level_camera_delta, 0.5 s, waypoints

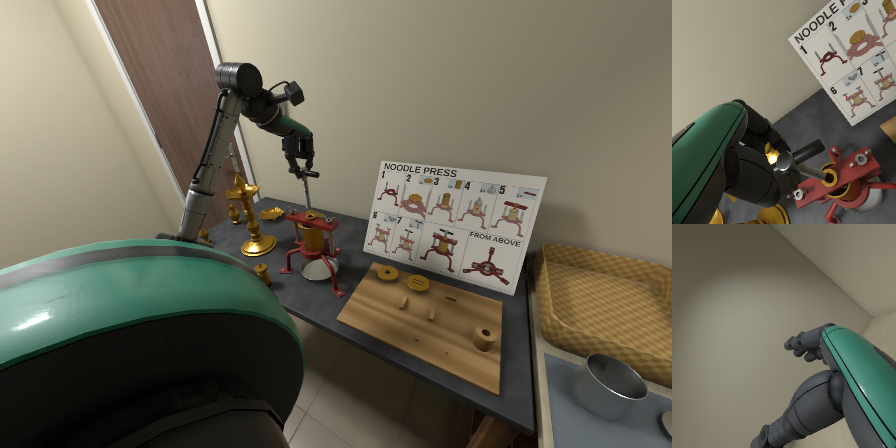R 545 144 -230, 12 -11 99, 97 -21 -14, 96, tips 15 -12 123, 21 106 124, 4 106 125, -13 107 122, -28 104 102. L -94 194 552, 1 100 0, -53 0 -85, 8, tips 15 -31 124, 15 -63 125, 7 -45 63, -10 -42 56, -22 -42 50. Base. Head 52 29. Camera 520, -4 54 84, 100 8 0

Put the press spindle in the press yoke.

R500500500 L499511499501499501492t501484495i502515495m500500500r500500501l501500500 B500500500
